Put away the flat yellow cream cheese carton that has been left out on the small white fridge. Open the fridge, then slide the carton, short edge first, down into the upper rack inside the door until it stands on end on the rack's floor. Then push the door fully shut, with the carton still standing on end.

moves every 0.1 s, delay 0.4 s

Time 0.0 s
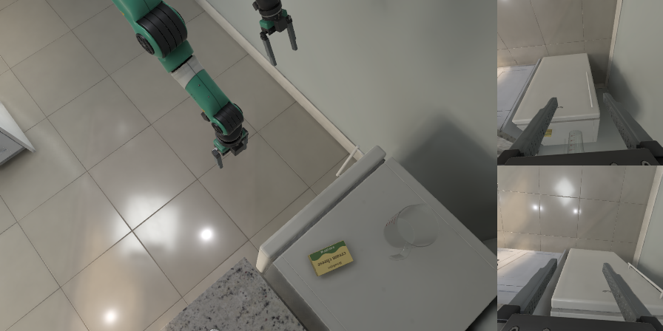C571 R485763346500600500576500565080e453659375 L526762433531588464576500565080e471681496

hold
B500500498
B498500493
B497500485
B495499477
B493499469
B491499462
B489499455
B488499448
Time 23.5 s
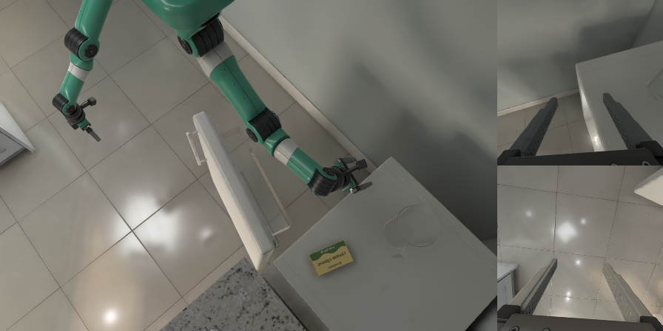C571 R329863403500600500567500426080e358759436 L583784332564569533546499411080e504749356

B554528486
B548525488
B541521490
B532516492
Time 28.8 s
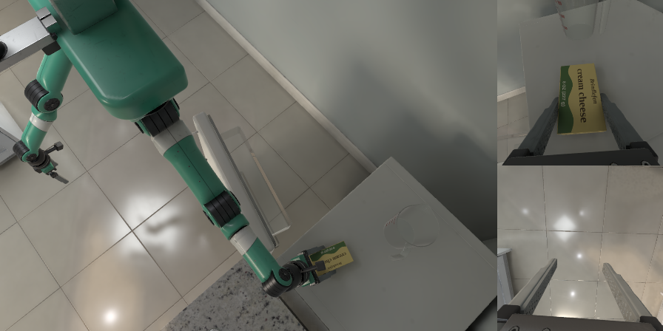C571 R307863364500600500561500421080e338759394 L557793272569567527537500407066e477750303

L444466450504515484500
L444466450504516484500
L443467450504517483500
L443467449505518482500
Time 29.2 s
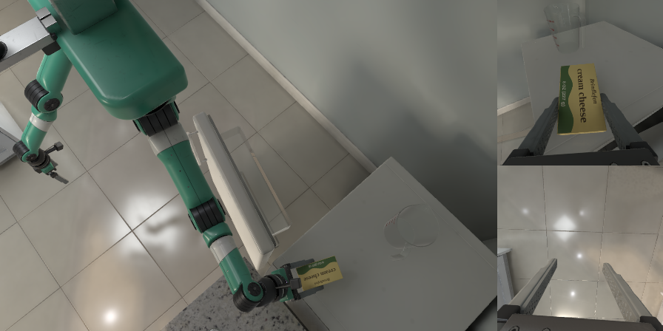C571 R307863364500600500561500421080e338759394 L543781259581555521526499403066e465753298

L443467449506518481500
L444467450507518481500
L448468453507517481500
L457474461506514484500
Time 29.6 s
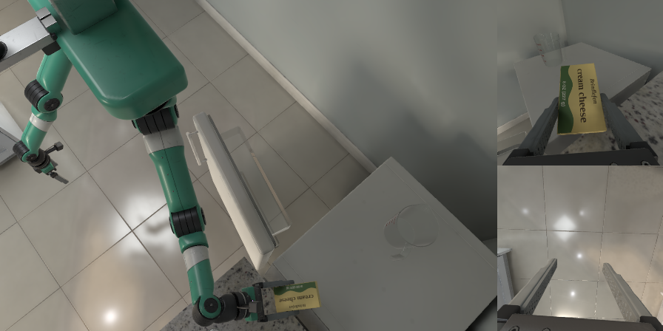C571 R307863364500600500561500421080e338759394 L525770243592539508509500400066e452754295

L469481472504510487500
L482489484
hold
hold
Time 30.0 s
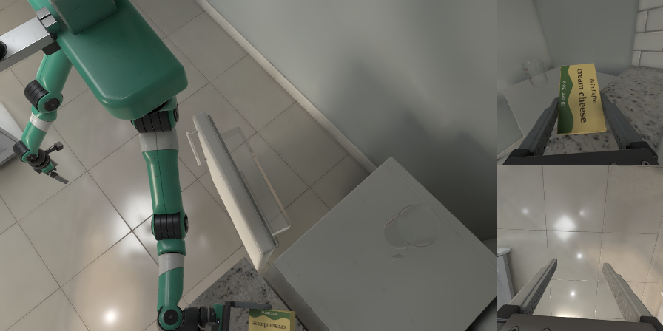C571 R307863364500600500561500421080e338759394 L508760228598519492490508401066e442751292

L500499499
hold
hold
hold
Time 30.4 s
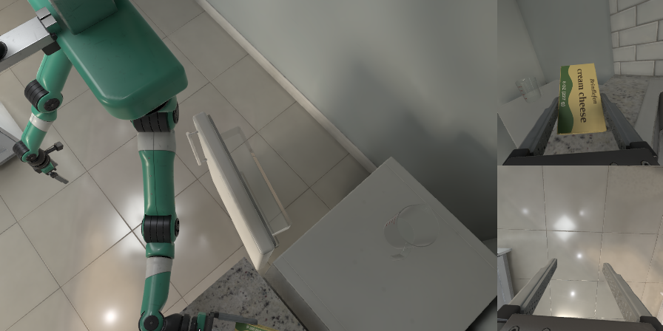C571 R307863364500600500561500421080e338759394 L501757222598511486485511402066e439749291

hold
B497500505
L500500500500500499500 B491500515
B484500527
B477499538
B471499549
B465498558
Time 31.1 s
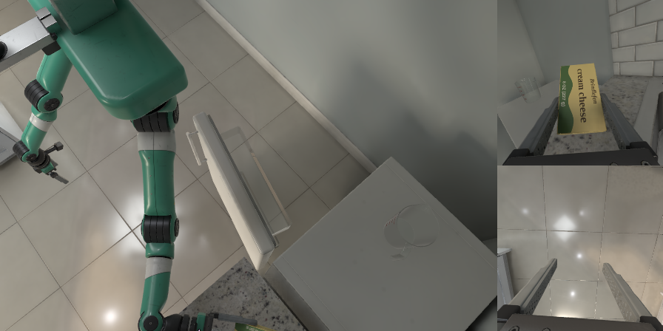C571 R307863363500600500561500421080e339759394 L503757223598511487485511402066e442749292

B460498567
B456497574
B453497580
L500499500 B451497583
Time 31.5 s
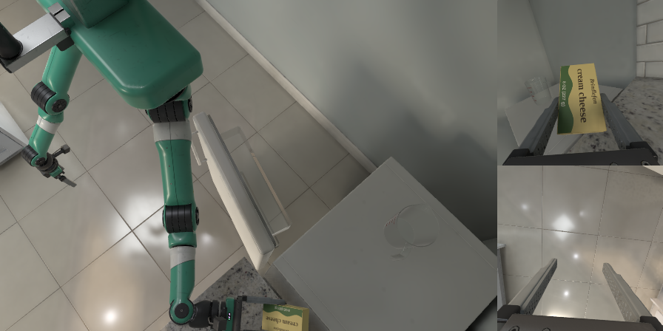C571 R319863358500600500570500428080e348759392 L529757241599510498496511401066e463749304

B450497586
B449496587
B449496587
B450496585
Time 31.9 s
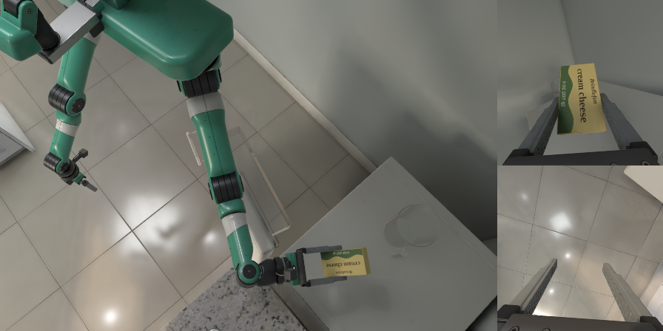C571 R341863353500600500583500444080e363759391 L571757281598510518517511402066e494749330

B452497581
B455497576
B460498569
B465498561
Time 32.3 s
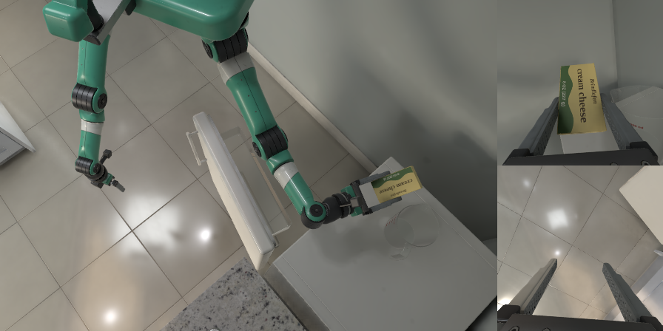C571 R368863352500600500594500466080e380759395 L608757337591510541540511409066e522749366

B470499551
B475499541
B482500530
B489500519
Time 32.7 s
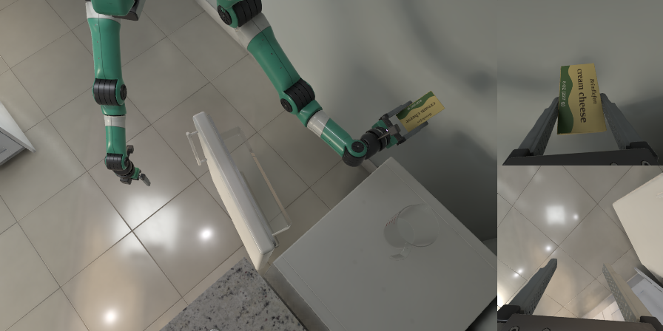C571 R390863357500600500599500486080e393759400 L629757391580510559558511419066e537749400

hold
hold
hold
hold
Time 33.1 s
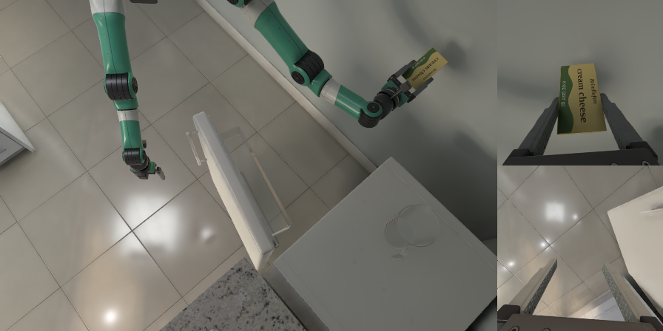C571 R401863361500600500600500497080e398759404 L635757420574510567566511426066e542749417

hold
hold
hold
L497500498504502497500
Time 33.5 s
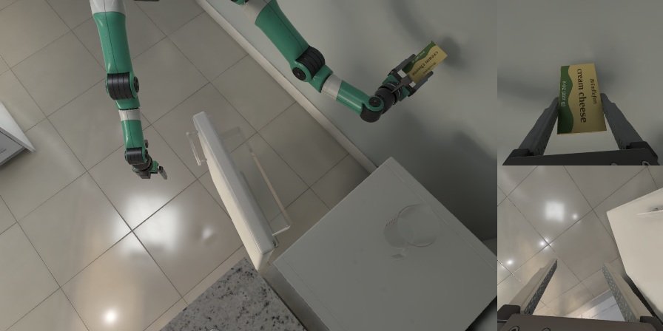C571 R402863360500600500600500497080e398759404 L635757421573510567566511426066e542749417

L493501495509504493500
L484503489518508487500
L475504483526512482500
L467504477534515478500
L460503473538517477500
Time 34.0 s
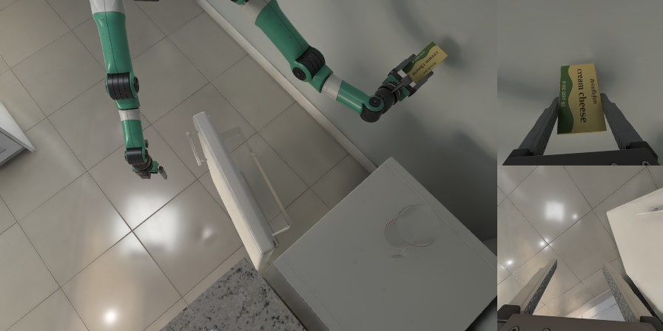C571 R402863360500600500600500497080e398759404 L635756421574508567566512426066e541751417

L455504470541517477500
L451504467542517477500
L447505466543516477500
L444507465543515477500
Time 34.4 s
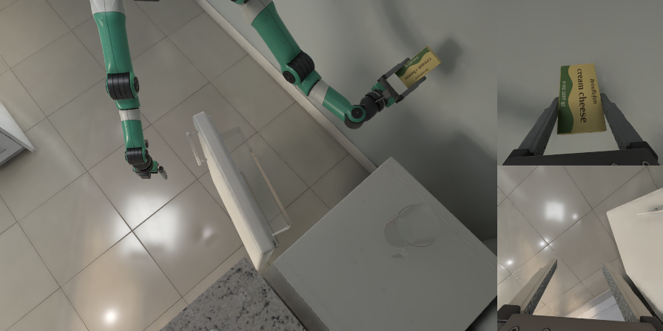C571 R402863360500600500600500497080e398759404 L627758416580477555560521423066e532763422

L440510463543515476500
L437513461542514475500
L433516460541514473500
L429519459539515471500
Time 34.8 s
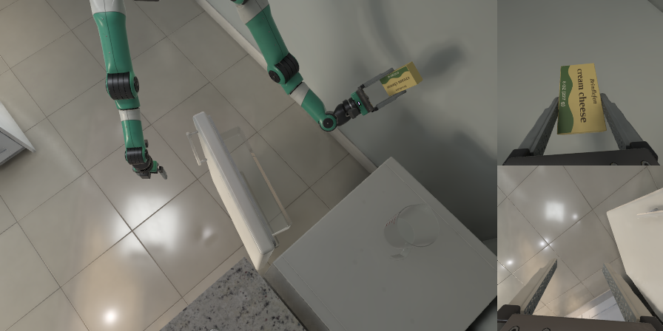C571 R402863360500600500600500497080e398759404 L612759406577439521553542427066e523773430

L426522459537516469500
L423524459535518468500
L421525459532520466500
L419527459530521465500
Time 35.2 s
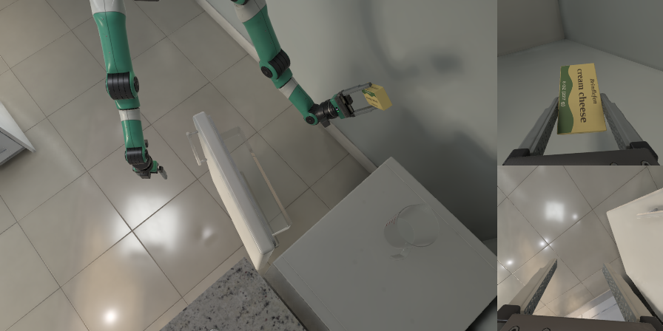C571 R402863360500600500600500497080e398759404 L592764394557421477557558442066e518778438

L419528460528523464500
L420530460526523463500
L422531461525524462500
L425533463523523461500
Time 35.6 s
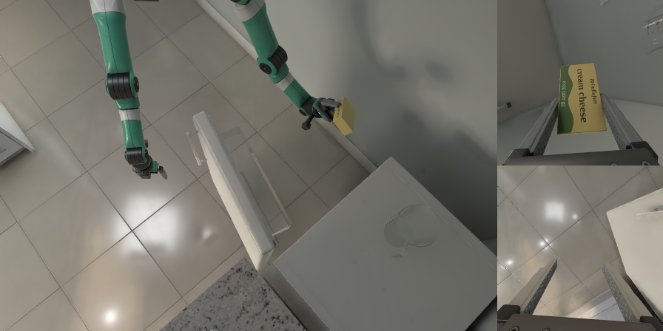C571 R402863361500600500600500497080e398759404 L568771381522424439566558452066e517779443

L429534466522523460500
L434535469520522459500
L440535473518523458500
L446535476517523457500
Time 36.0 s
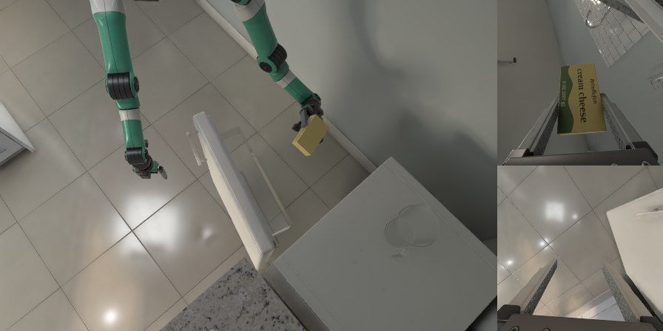C571 R402863361500600500600500497080e398759404 L542781368477445419573545449066e517779443

L453535480516523457500
L459535484515523457500
L466534488516523458500
L473533491517522458500
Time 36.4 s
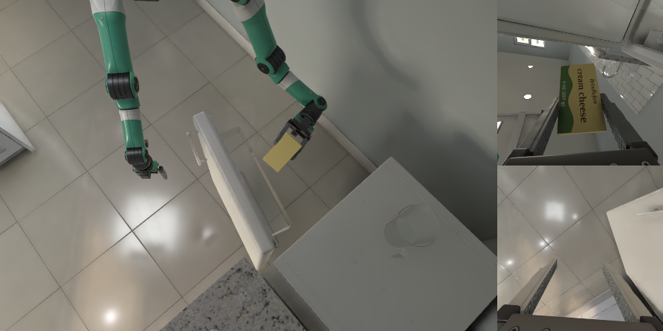C571 R402863361500600500600500497080e398759404 L521793359441482421575525438066e516779440

L483530495519520460500
L491527499519518462500
L497520501517513470500
L501513502513509478500
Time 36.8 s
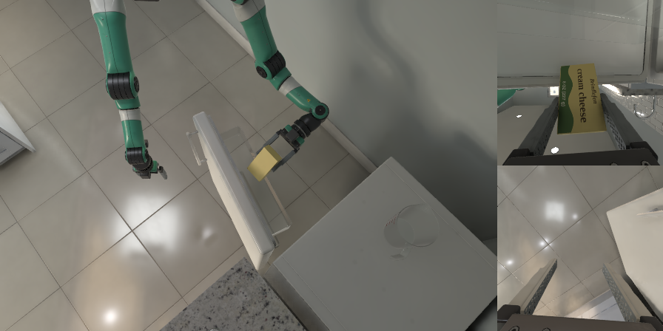C571 R402863360500600500600500497080e398759404 L508804354425527440563505423066e515777433

L502506501508505488500
hold
hold
hold
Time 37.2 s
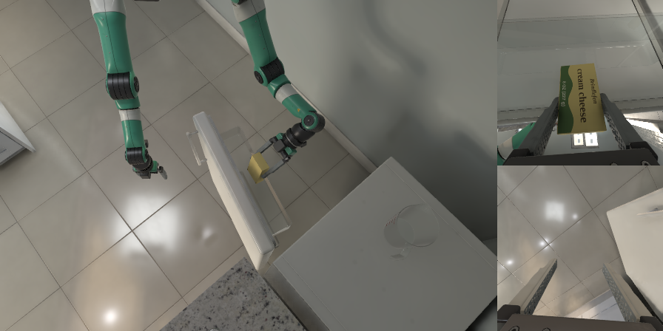C571 R402863360500600500600500497080e398759404 L504813353434565463548499412066e514774425

hold
hold
L500505500
L499512500499500500500
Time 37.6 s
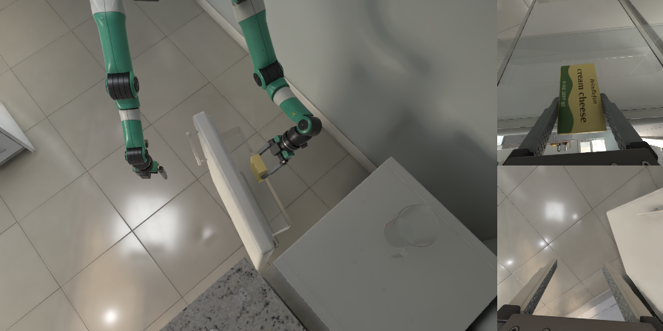C571 R402863360500600500600500497080e398759404 L505814353438572469545500411066e514773424

L499525500
L499535500
L500541500
L500542500
L501537500
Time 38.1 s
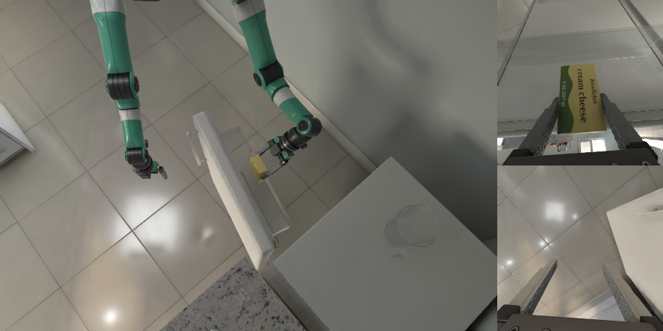C571 R402863360500600500600500497080e398759404 L504817353438572468545500411066e513774424

L501530500
L501522500
L501515500
L500509500
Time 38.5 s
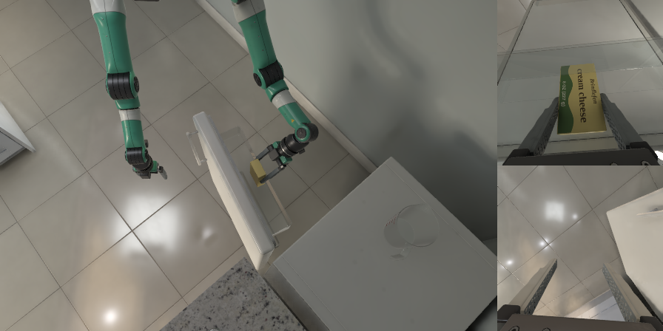C571 R402863360500600500600500497080e398759404 L504830353438571468545500411066e514773423

L500505500
L500503500
hold
hold
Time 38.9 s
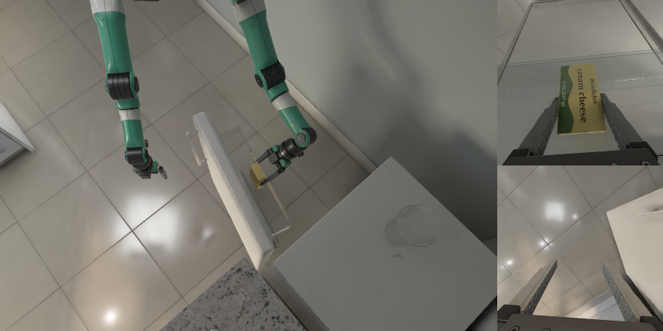C571 R402863360500600500600500497080e398759404 L504836353438572468545500411066e515772422

hold
L500502500500500500514
hold
hold
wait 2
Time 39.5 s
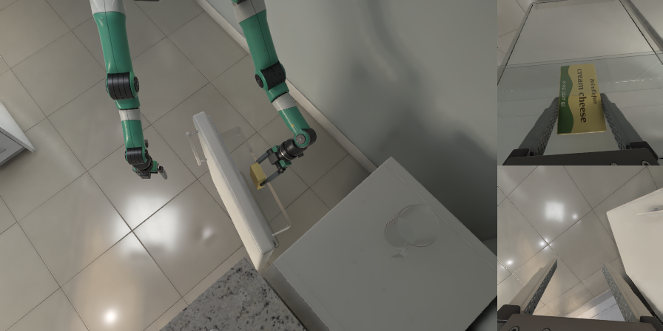C571 R402863360500600500600500497080e398759404 L504836353438572468545500411066e515772422

hold
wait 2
L501496501500500499500
L503491502
L506479503
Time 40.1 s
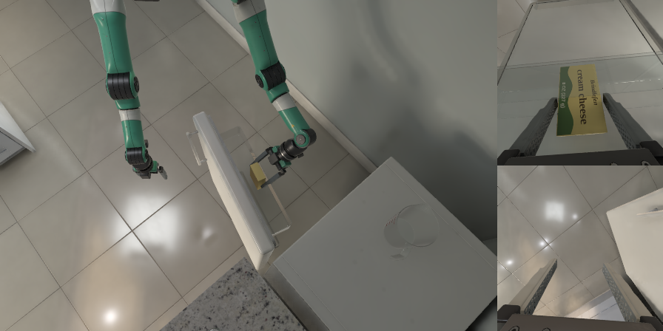C571 R402863360500600500600500497080e398759404 L504837353438572468545500411080e515772421

L508466504
L509450503
L505439500500500500497
L494434493
L481434484
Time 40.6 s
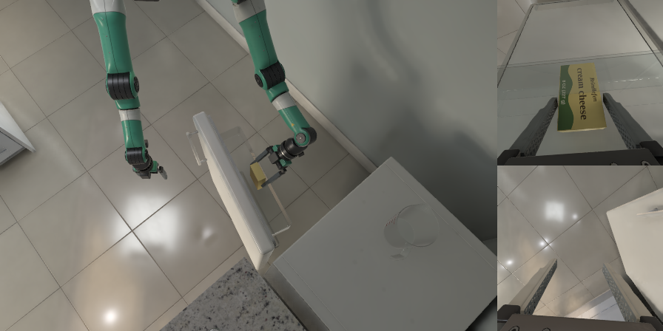C571 R402863360500600500600500497080e398759404 L505833354438572468545499411080e514773423

L468439475500501501497
L457446469
L449456464500500501497
L444467461499500500500
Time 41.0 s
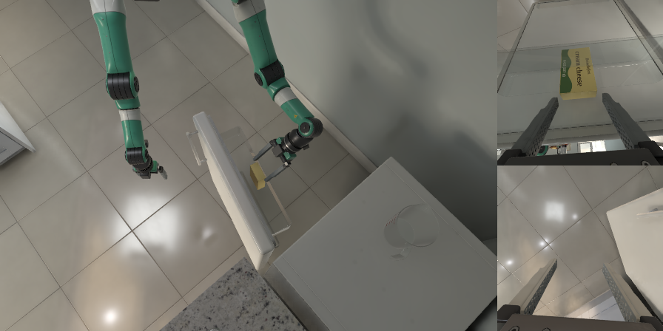C571 R402863361500600500600500497080e398759404 L506815353439573468546499411077e514773423

L441482458498499499497
L441497456497497497500
L446517457496495492497
L454533462495492488500
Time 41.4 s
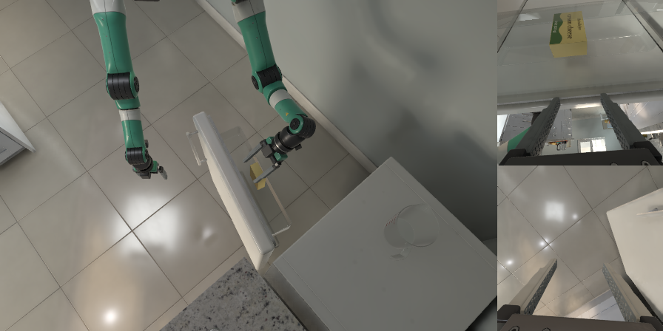C571 R402863360500600500600500497080e398759404 L494799344439573468545499411071e510769415

L469542471494490485497
L484543480494489485500
L496535489495491487497
L502524495496494490500
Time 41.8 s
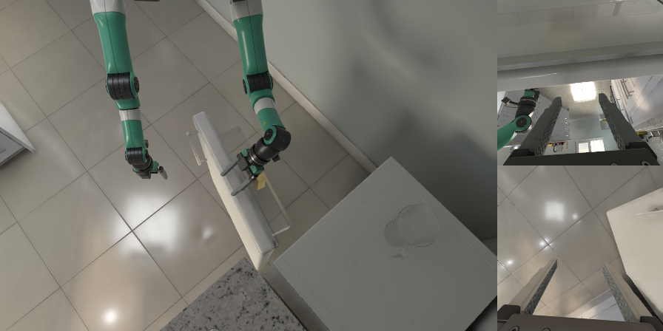C571 R402863360500600500600500497080e398759404 L476798330443574465548495412065e500766409

L503514498498496494497
hold
L501502500500499499497
L500501501500500500500
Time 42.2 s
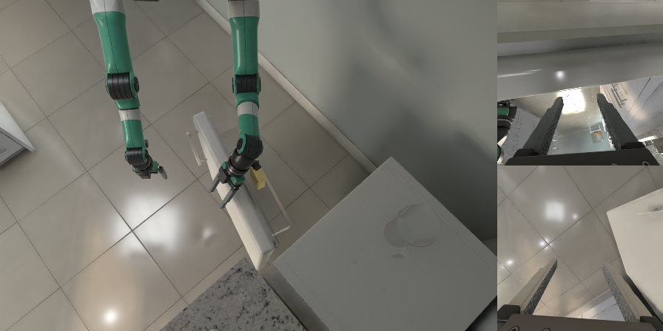C571 R402863360500600500600500497080e398759404 L470810324459580455555482418059e494769411

L500500501500500500497
hold
L500500500500500500497
hold
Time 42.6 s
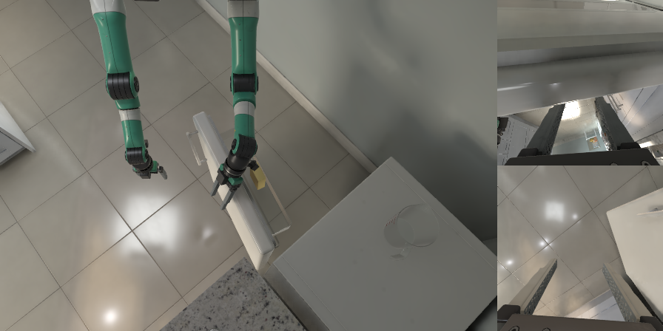C571 R402863360500600500600500497080e398759404 L470812323463580453556479420053e493769412

L500500500500500500497
hold
L500500500500500500497
hold
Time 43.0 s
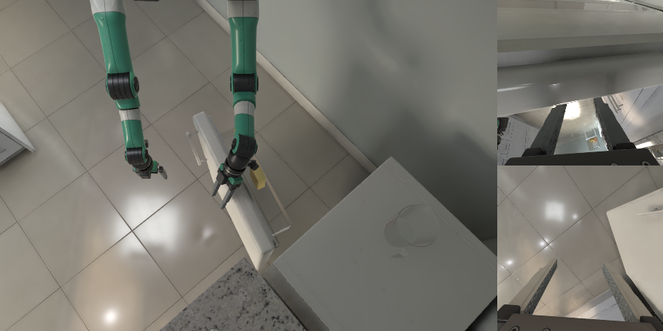C571 R402863360500600500600500497080e398759404 L470812323463580453556479420047e493769412

L500500500500500500497
hold
L500500500500500500497
hold
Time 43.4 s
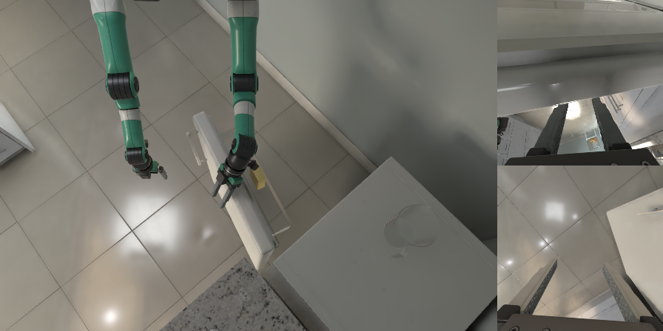C571 R402863360500600500600500497080e398759404 L470812323463580453556479420041e493769412

L500500500500500500497
hold
L500500500500500500497
hold
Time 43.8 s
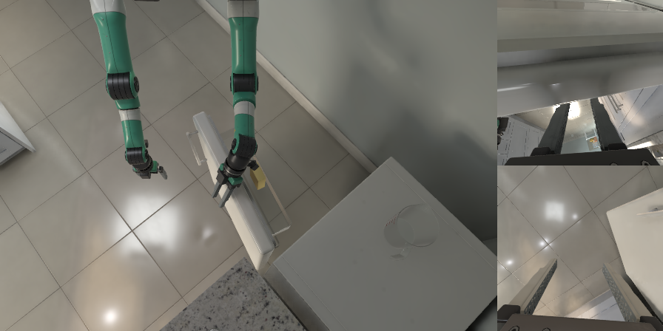C571 R402863360500600500600500497080e398759404 L470812323463580453556479420035e493769412

L500500500500500500497
hold
L500500500500500500497
hold
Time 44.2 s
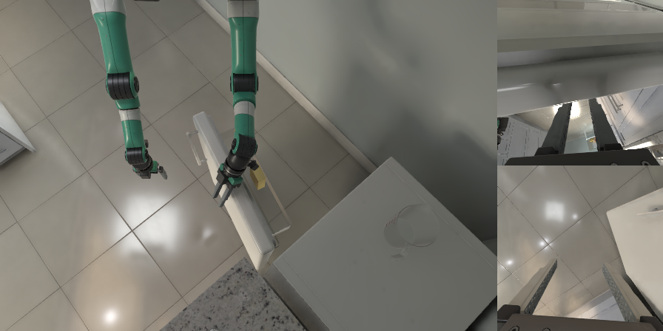C571 R402863360500600500600500497080e398759404 L470812323463580453556479420029e493769412

L500500500500500500497
hold
L500500500500500500497
hold
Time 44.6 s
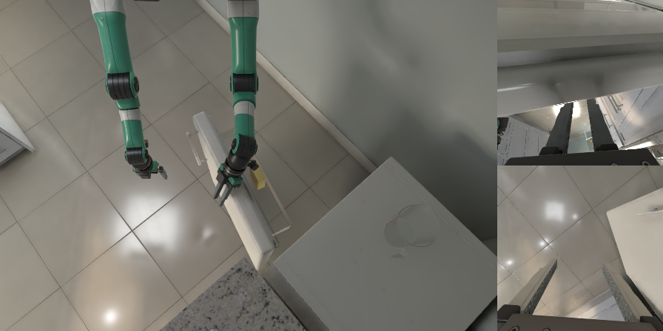C571 R402863360500600500600500497080e398759404 L470812323463580453556479420023e493769412

L500500500500500500497
hold
L500500500500500500497
hold
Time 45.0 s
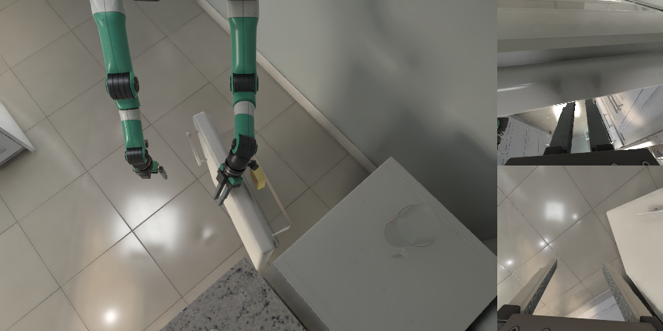C571 R402863360500600500600500497080e398759404 L470812323463580453556479420017e493769412

L500500500500500500497
hold
L500500500500500500497
L502500501
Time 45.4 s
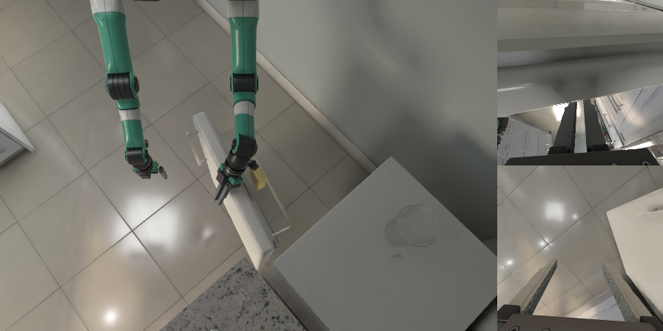C571 R402863360500600500600500497080e398759404 L470812323463580453556479420011e493769412

L504500503
L510500508
L517500515499500499500
L526500523499500498500
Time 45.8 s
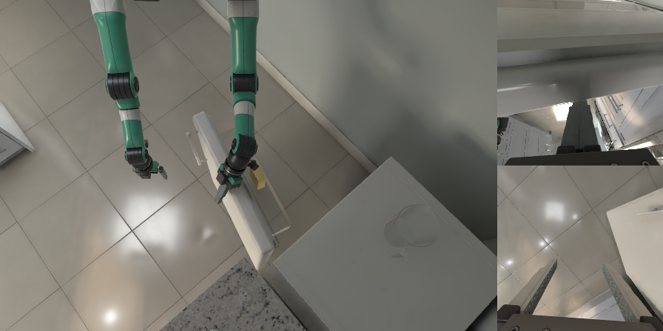C571 R402863360500600500600500497080e398759404 L470812323463580453556479420000e493769412

L535500530499499497500
L545502537499498495500
L551503541499498494500
L553504540499497494500
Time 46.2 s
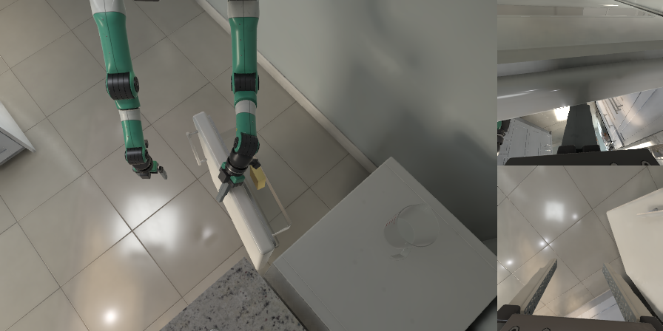C571 R402863360500600500600500497080e398759404 L473812326463580453556479420000e495772415

L554502534499497495500
L555501527498497495500
L557500522499497495500
L560501519499497494500
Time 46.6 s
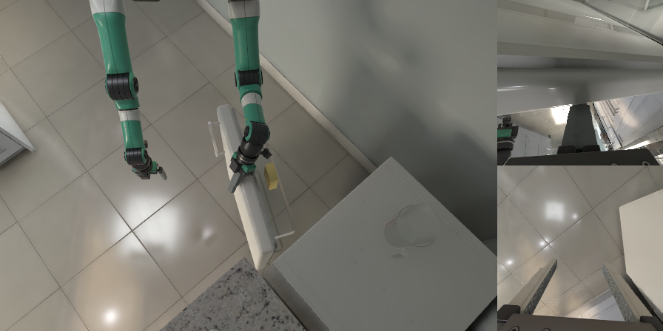C571 R402863360500600500600500497080e398759404 L486812336468581451556474421000e498777425

L562501515499497494500
L563500509499497494500
L563500505499497495500
L563500500499496495500
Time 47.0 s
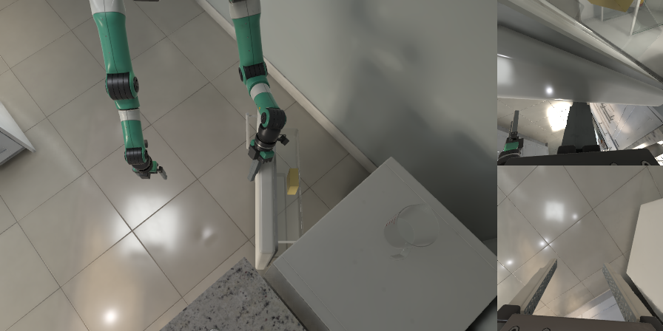C571 R402863360500600500600500497080e398759404 L503812345474582449557470423000e502779431

L562500496499496495500
L560499492499496494500
L558499489499496495500
L553499487500496495500
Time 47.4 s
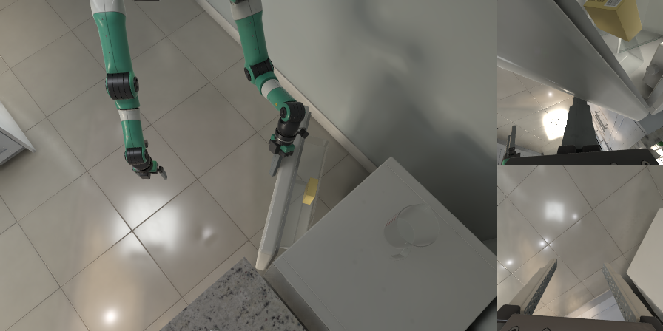C571 R402863360500600500600500497080e398759404 L522813348480583447557466425000e508778431

L548499487500496496500
L539499487500497496500
L531500487500498497500
L524500489500498497500
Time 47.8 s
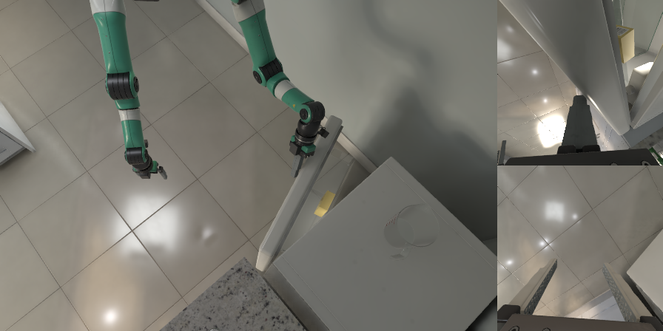C571 R402863360500600500600500497080e398759404 L540813345487583446558462428000e516774426

L521500490
L518499491499498498500
L516499492
L514499492500499498500
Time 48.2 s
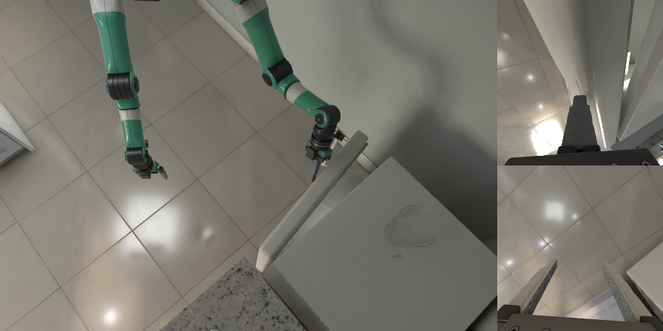C571 R402863360500600500600500497080e398759404 L553812341491583446559460430000e522769421

L513500492500499498500
L511500493
L507500495
L505500497
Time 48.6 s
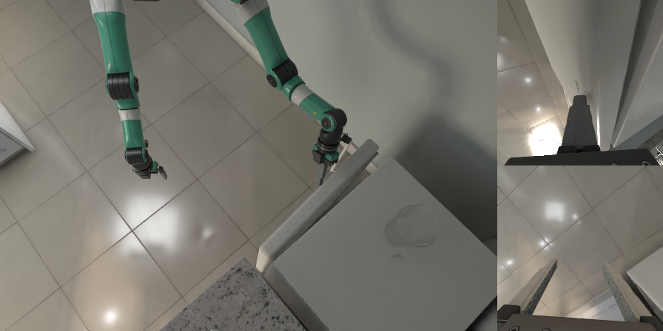C571 R402863360500600500600500497080e398759404 L558812339494583445559459431000e525765419

hold
hold
hold
L501500499
